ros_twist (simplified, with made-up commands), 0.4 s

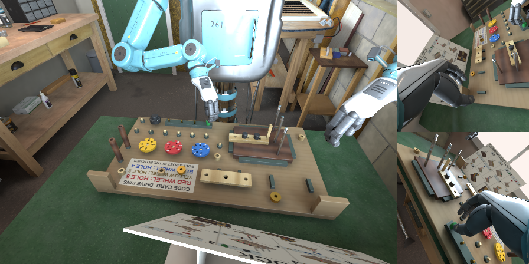R 354 -46 875, 5 2 -100, 91 42 6, 26, tips 15 27 125, 24 67 125, 6 67 125. L 546 278 987, 0 0 -100, -57 82 0, 42, tips 15 -18 125, 24 -75 126, 6 -75 125. Base. Camera 925 5 1306, -74 -12 -66, -14 99 -3

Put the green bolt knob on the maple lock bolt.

right_twist: {linear: {x: -0.007, y: -0.008, z: -0.013}, angular: {x: 0.00, y: 0.00, z: -0.01}}
right_gripper: {position: 0.026}
right_thumb: {thumb_x: 0.000, thumb_y: 0.000, thumb_z: 0.000}
right_index: {index_x: 0.000, index_y: 0.000, index_z: 0.000}
right_middle: {middle_x: 0.000, middle_y: 0.000, middle_z: 0.000}
left_twist: {linear: {x: 0.000, y: 0.000, z: 0.000}, angular: {x: 0.00, y: 0.00, z: 0.00}}
left_gripper: {position: 0.042}
left_thumb: {thumb_x: 0.000, thumb_y: 0.000, thumb_z: 0.000}
left_index: {index_x: 0.000, index_y: 0.000, index_z: 0.000}
left_middle: {middle_x: 0.000, middle_y: 0.000, middle_z: 0.000}
cmd_vel: {linear: {x: 0.000, y: 0.000}, angular: {z: 0.000}}
